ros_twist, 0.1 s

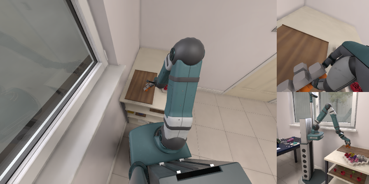R 543 -50 110, 19 27 -94, 84 -54 1, 11, tips 15 28 124, 16 64 125, 7 45 63. Base. Camera 10 163 805, 56 -8 -83, -15 -99 0

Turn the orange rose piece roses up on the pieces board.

twist: {linear: {x: 0.075, y: 0.050, z: 0.003}, angular: {x: -0.86, y: 0.37, z: 1.28}}
gripper: {position: 0.000}
thumb: {thumb_x: 0.000, thumb_y: 0.000, thumb_z: 0.000}
index: {index_x: 0.000, index_y: 0.000, index_z: 0.000}
middle: {middle_x: 0.000, middle_y: 0.000, middle_z: 0.000}
cmd_vel: {linear: {x: 0.000, y: 0.000}, angular: {z: 0.00}}
